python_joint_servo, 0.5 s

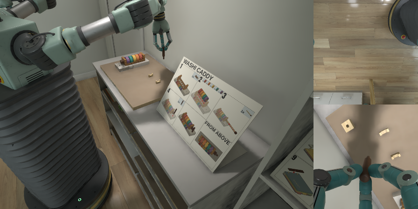R joints 116 46 -118 73 -112 104 78, 579 -418 232, 6 -13 -99, -1 99 -13, 8, tips 0 -14 146, 11 6 146, -9 5 146. L joints 101 -5 62 120 12 139 95, 288 445 317, 0 0 -100, 0 -100 0, 142, tips 0 82 147, 71 -41 147, -71 -41 147. Torso joints 345. Base. Camera -310 -883 650, 67 38 -63, 49 -87 0
right.servo_j([2.018, 0.805, -2.065, 1.266, -1.951, 1.822, 1.366])
right.gripper.move(0.008)
right.move_thumb(0.000, -0.014, 0.146)
right.move_index(0.011, 0.006, 0.146)
right.move_middle(-0.009, 0.005, 0.146)
left.servo_j([1.770, -0.088, 1.086, 2.094, 0.208, 2.418, 1.663])
left.gripper.move(0.142)
left.move_thumb(0.000, 0.082, 0.147)
left.move_index(0.071, -0.041, 0.147)
left.move_middle(-0.071, -0.041, 0.147)
torso.move(0.345)
base.move(0.000, 0.000, 0.000)

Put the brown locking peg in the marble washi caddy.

right.servo_j([1.984, 0.630, -1.960, 1.450, -1.946, 1.850, 1.716])
right.gripper.move(0.000)
right.move_thumb(0.000, -0.002, 0.139)
right.move_index(-0.004, -0.002, 0.137)
right.move_middle(0.006, -0.003, 0.136)
